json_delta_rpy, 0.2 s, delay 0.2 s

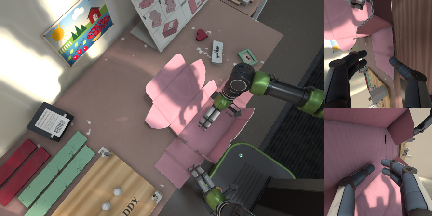R 448 3 31, 6 84 -55, 2 55 84, 15, tips 0 -16 145, 12 15 146, -12 16 147. L 371 183 51, 84 -26 -47, -41 25 -88, 50, tips 0 34 146, 12 -33 147, -12 -33 146. Base. Camera 440 243 826, 22 -23 -95, -79 -61 -3

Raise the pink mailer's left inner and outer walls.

{"right": {"grip": 0.18}, "left": {"position": {"x": 14.1, "y": -1.0, "z": -1.2}, "rotation": {"roll": 0.3, "pitch": 0.3, "yaw": -1.7}}}
